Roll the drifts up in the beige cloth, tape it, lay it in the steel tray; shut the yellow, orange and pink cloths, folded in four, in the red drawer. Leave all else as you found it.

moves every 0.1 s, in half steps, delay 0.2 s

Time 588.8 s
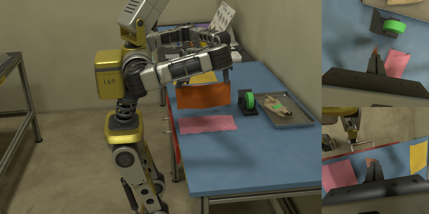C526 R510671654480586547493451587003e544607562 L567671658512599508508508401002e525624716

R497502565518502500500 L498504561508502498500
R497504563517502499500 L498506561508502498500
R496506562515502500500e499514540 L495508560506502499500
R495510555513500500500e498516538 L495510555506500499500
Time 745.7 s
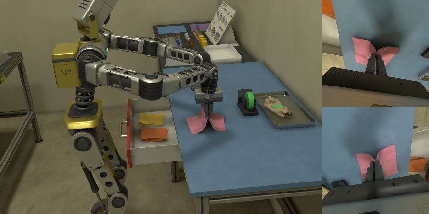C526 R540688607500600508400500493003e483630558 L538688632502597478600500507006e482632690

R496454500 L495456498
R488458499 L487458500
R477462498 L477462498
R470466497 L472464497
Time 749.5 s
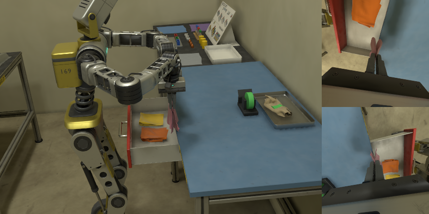C526 R501676603500600505400500493003e464625538 L499676628502599485600500507006e485630707

R491528500 L491528500
R496530500 L496532502
R500532500 L498532501
R499532498 L500530500
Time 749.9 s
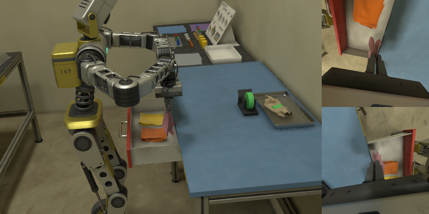C526 R498681603500600505400500493003e463627537 L496681628501599485600500507006e484633707

R500532500 L500532500
R500532500 L502532499
R503530501 L504530500
R504530500 L503530501
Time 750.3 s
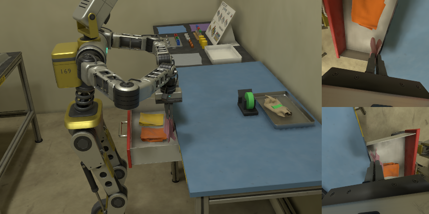C526 R498688603499600504400500493003e463629538 L496688628501599485600500507006e484637707

R504532500 L503532501
R504532500 L504532500
R504530500 L504532500
R503532501 L504530500
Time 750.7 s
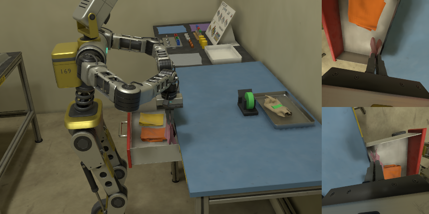C526 R499695603499600504400500493003e464632538 L497695628501599485600500507006e483640707

R503532501 L503532501
R502530499 L502532499
R500530500e504504503 L498530501e498508501
R494530501 L494528501
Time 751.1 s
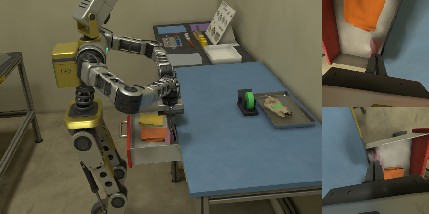C526 R500701603499600505400500493003e464634539 L498701628501599485600500507006e482643707

R488528499 L490526498
R484524499 L484526499
R479522499 L479524499
R475520498 L475522498
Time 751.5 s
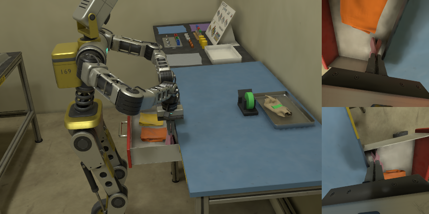C526 R498708603499600505400500493003e464635539 L496708628501599485600500507006e481646707

R473520499 L473520499499500503500
R477518498499500503500 L475516498
R479514499 L479514499
R484510499 L484512499501500502500
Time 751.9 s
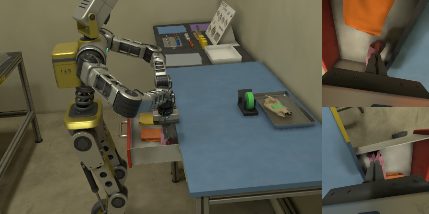C526 R493712603499600504400500493003e462637538 L491713628500599484600501507006e480649707

R487508500 L488508499
L493504499
R497502499
hold
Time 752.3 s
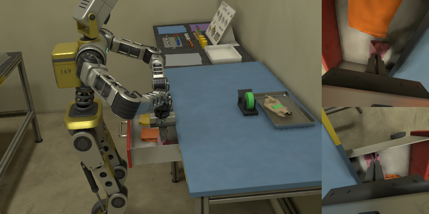C526 R490715602498600504400499493003e461638538 L488715627500599485600502507006e480650707

R500500500
R500500500
R496504500499500503500 L494504501
R488510499 L488510499499500503500
R479514499500500504500 L482514500
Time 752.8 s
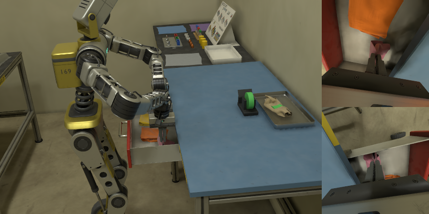C526 R489715602498600504400498493003e461638538 L487715627500599485600502507006e480650707

R477516498 L478516499500500504500
R477516498500500504500 L475518498500500504500
R478518499500500504500 L477518498500500504500
R476518500500500504500 L477518498500500504500
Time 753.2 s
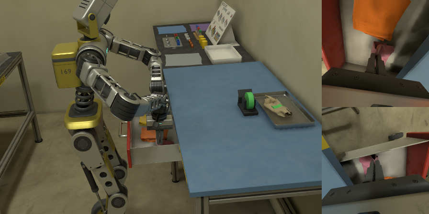C526 R485718602495600504400495493003e460639537 L483718627497599484600505507006e479653707

R475518498500500504500 L475518498500500504500
R475518498500500504500 L476518500500500504500
R475518498500500504500 L476518500
R477516498500500504500 L477518498500500504500
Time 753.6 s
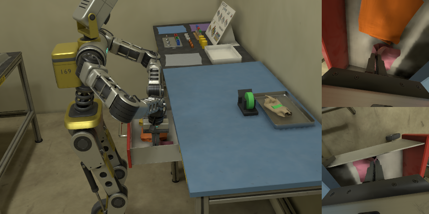C526 R479722602492600504401492493003e459641537 L478722627493599484599508507006e477656706

R477518498500500504500 L477516498500500504500
R475518498500500504500 L475518498500500504500
R475518498500500504500 L475518498498500505500
R475518498500500504500 L477518498e496506497
